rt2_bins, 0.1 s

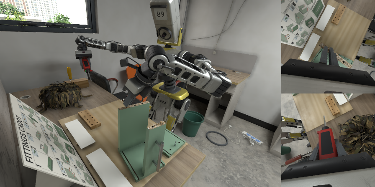R 402 -444 243, 15 53 -83, 96 -29 -1, 42. L 552 182 268, 12 -46 -88, -98 -19 -3, 6. Base. Camera 869 530 533, -67 -60 -43, -69 72 6

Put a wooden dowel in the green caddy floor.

0 128 128 128 128 128 128 181 128 128 128 128 128 128 255 128 128 128
